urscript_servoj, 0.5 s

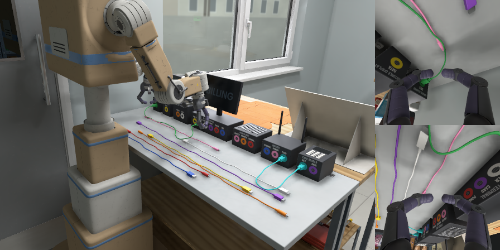R joints 24 2 -15 77 -55 -99 41, 418 -226 880, 14 -24 -96, 89 45 1, 15, tips 0 -16 130, 0 15 131. L joints 19 7 -24 86 -15 -100 9, 411 245 881, 12 25 -96, -89 46 1, 14, tips 0 16 130, 0 -15 130. Torso joints 645. Base. Camera -465 -1119 1373, 61 71 -36, 76 -65 2
servoj([0.4176, 0.0348, -0.2671, 1.3499, -0.9577, -1.7295, 0.7190]) # right
rq_move(225) # right
set_thumb([0.000, -0.016, 0.130]) # right
set_index([0.000, 0.015, 0.131]) # right
servoj([0.3282, 0.1220, -0.4187, 1.5047, -0.2685, -1.7387, 0.1538]) # left
rq_move(226) # left
set_thumb([0.000, 0.016, 0.130]) # left
set_index([0.000, -0.015, 0.130]) # left
set_torso([0.645])
set_base([0.000, 0.000, 0.0000])

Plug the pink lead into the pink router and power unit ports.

servoj([0.4003, 0.1036, -0.1811, 1.2811, -0.7845, -1.7130, 0.8650]) # right
set_index([0.000, 0.015, 0.130]) # right
servoj([0.3766, 0.0575, -0.5267, 1.3490, -0.0542, -1.7593, 0.4928]) # left
set_thumb([0.000, 0.015, 0.130]) # left
set_index([0.000, -0.015, 0.131]) # left
set_base([0.000, 0.000, -0.0001])
